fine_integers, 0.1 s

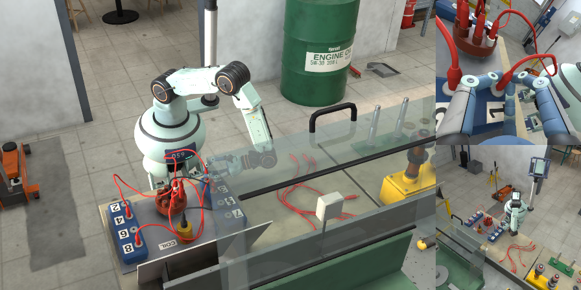R 318 29 102, -33 -91 -26, -94 34 -1, 10, tips 0 -19 146, 9 6 144, -4 7 141. Base. Camera 1617 -423 1280, -74 29 -60, 38 92 -3
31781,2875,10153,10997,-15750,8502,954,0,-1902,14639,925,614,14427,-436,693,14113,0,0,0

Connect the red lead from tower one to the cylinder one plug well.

31845,3031,9990,11026,-15753,8465,0,0,-550,14028,-25,-189,13755,-184,-4,13831,1,0,-1
